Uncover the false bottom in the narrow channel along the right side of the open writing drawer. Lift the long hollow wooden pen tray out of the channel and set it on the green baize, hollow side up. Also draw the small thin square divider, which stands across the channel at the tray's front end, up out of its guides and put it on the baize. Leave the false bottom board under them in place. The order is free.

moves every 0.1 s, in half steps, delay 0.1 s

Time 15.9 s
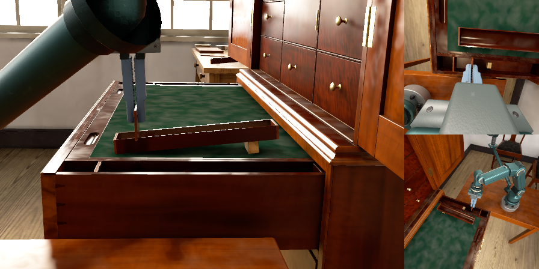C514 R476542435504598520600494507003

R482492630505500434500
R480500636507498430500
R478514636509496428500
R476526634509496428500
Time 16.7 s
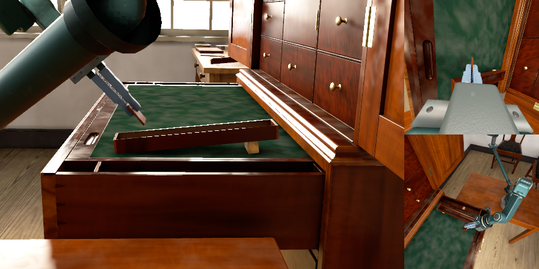C514 R470547471565573523574433505003

R496540522
R500528510
R500518504
hold
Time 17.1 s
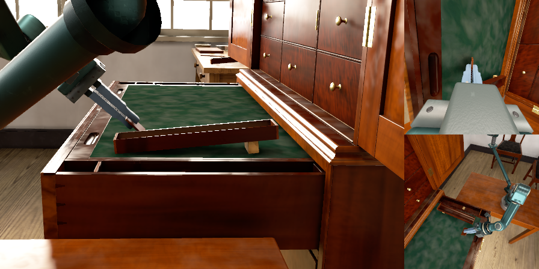C514 R470553476569568525570428505003

hold
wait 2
R498500500500500500513
R496500500
R490500498
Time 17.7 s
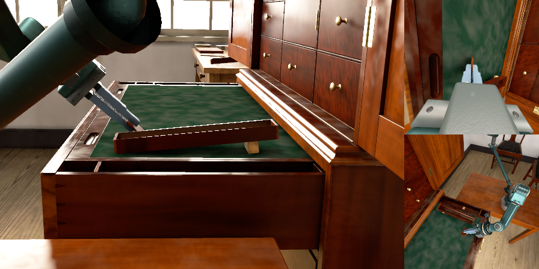C514 R470554476568569525570429505003

R484500498
R476498498
R468498498
R464500498
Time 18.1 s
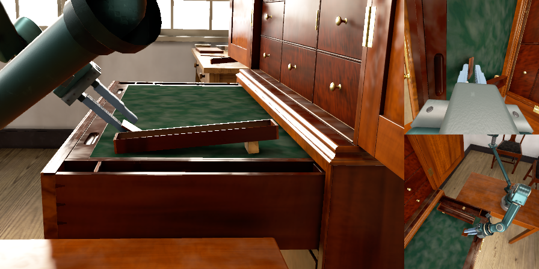C514 R467554475569568525570428505016

R460498497
R458482495
R456460493
R454428489
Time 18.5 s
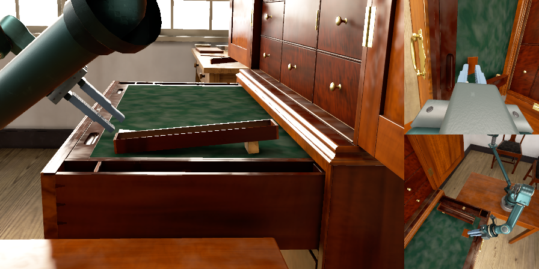C514 R461553475569568525570428505016

R452402487500500500534
R452384485
R452382483500500500540
R460400485500500500534
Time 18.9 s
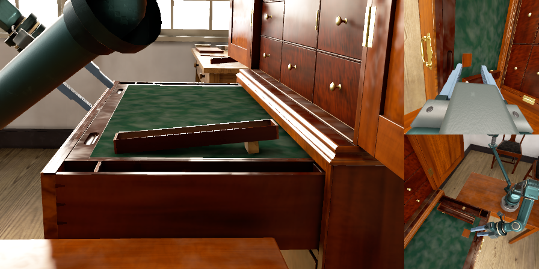C514 R454538473569568525570428505055

R470424488
R482454492
hold
hold
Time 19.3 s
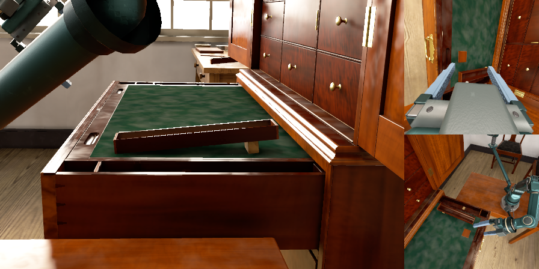C514 R449526471568568525570428505080

hold
hold
hold
hold
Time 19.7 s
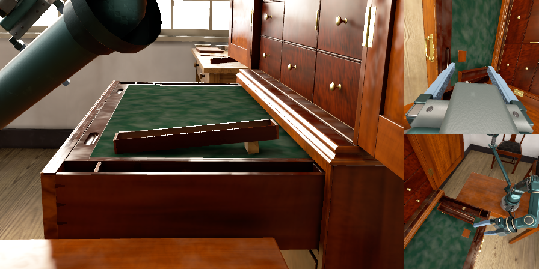C514 R449526471569568525570428505080

hold
hold
hold
hold
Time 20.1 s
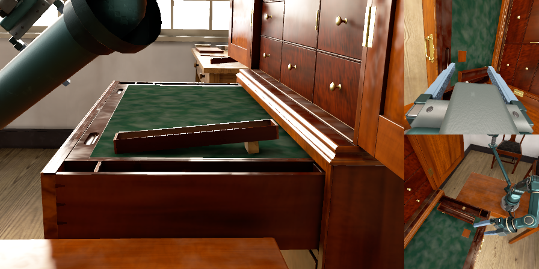C514 R449526471569568525570428505080

done
